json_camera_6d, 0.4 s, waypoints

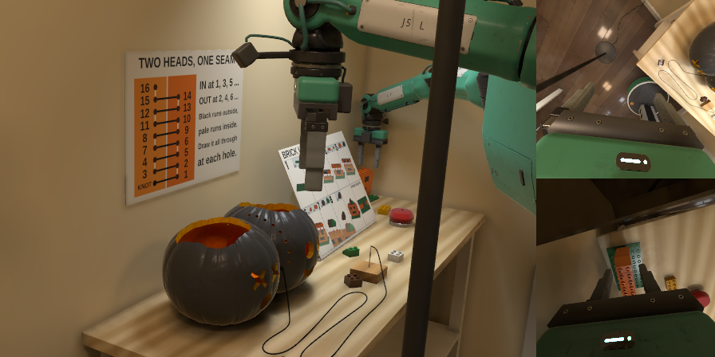R 351 -54 2242, -5 97 22, 83 17 -54, 49. L 54 -11 824, -5 97 24, -1 -24 97, 110. Base. Camera 1345, 5 -97 -24
{"right": {"position": [0.351, -0.054, 2.242], "rotation": [0.560, -0.155, 0.814, 0.827, 0.170, -0.536], "gripper": 0.049}, "left": {"position": [0.054, -0.011, 0.824], "rotation": [-0.999, -0.042, -0.019, -0.009, -0.237, 0.972], "gripper": 0.110}, "base": [0.000, 0.000, 0.000]}

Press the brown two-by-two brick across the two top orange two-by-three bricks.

{"right": {"position": [0.353, -0.081, 2.156], "rotation": [0.485, -0.174, 0.857, 0.873, 0.161, -0.461], "gripper": 0.044}, "left": {"position": [0.055, -0.011, 0.823], "rotation": [-0.999, -0.043, -0.019, -0.009, -0.237, 0.971], "gripper": 0.110}, "base": [0.000, 0.000, 0.000]}
